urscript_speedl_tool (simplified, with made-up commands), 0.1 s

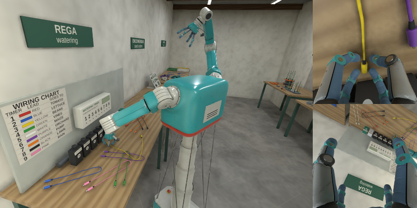R 210 -41 1281, -59 77 23, -53 -15 -84, 126, tips 0 -73 123, 72 0 123, 0 72 123, -72 0 123. L -344 760 1035, -20 97 15, 16 18 -97, 32, tips 0 21 123, 22 0 123, 0 -24 123, -22 0 123. Base. Camera 777, 2 36 93, 100 -5 0

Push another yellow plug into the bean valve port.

right: speedl(in_tool([0.000, 0.000, 0.000, 0.00, 0.00, 0.00]), a=5)
right: rq_move(0)
right: set_thumb([0.000, 0.000, 0.000])
right: set_index([0.000, 0.000, 0.000])
right: set_middle([0.000, 0.000, 0.000])
right: set_ring([0.000, 0.000, 0.000])
left: speedl(in_tool([0.003, -0.001, 0.012, 0.00, 0.00, 0.00]), a=5)
left: rq_move(207)
left: set_thumb([0.000, -0.016, -0.001])
left: set_index([-0.011, 0.000, 0.000])
left: set_middle([0.000, 0.011, 0.000])
left: set_ring([0.014, 0.000, 0.000])
set_base([0.000, 0.000, 0.00])
